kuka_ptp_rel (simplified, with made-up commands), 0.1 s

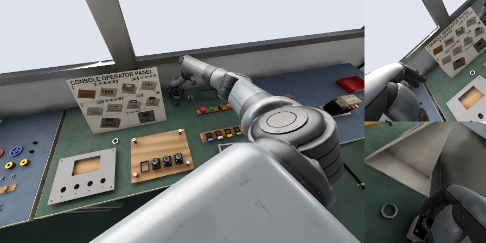R joints 48 42 -42 41 100 -60 -72, 660 -346 34, -1 0 -100, 53 85 -1, 56, tips 16 10 123, 27 83 125, 6 83 124, -13 40 66. L joints -17 76 49 129 98 -86 4, 420 390 429, -1 0 -100, -91 42 1, 96, tips 17 13 122, 29 -106 123, 6 -107 125, -18 -107 121. Torso joints 786. Base. Head -33 57. Camera 109 -37 677, 45 -29 -84, -54 -84 0

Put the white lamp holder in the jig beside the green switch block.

R: PTP_REL {A1 0.60, A2 -0.69, A3 0.05, A4 -1.46, A5 -0.02, A6 -0.20, A7 -0.64}
R: GRIP(50.9)
R: SET_thumb({thumb_x -0.1, thumb_y 4.3, thumb_z 0.0})
R: SET_index({index_x 0.3, index_y -3.2, index_z 0.0})
R: SET_middle({middle_x 0.0, middle_y -3.2, middle_z 0.0})
L: PTP_REL {A1 0.02, A2 0.06, A3 -0.12, A4 -0.12, A5 -0.01, A6 0.07, A7 -0.06}
